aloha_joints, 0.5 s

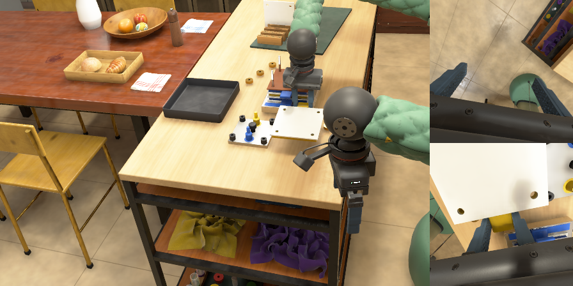R joints 106 34 -98 111 -77 86 5, 686 -38 97, 0 0 -100, 94 -33 0, 35. L joints 142 69 -126 98 109 -100 26, 692 560 261, 0 0 -100, 0 -100 0, 110. Torso joints 459. Base. Camera 859 1207 927, 8 -80 -60, -99 0 -13
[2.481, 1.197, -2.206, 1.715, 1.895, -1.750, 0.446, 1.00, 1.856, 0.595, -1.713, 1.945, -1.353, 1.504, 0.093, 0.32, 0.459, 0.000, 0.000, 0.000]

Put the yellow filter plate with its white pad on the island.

[2.481, 1.198, -2.206, 1.716, 1.894, -1.749, 0.447, 1.00, 1.799, 0.556, -1.756, 1.944, -1.421, 1.437, 0.126, 0.23, 0.460, 0.000, 0.000, 0.000]
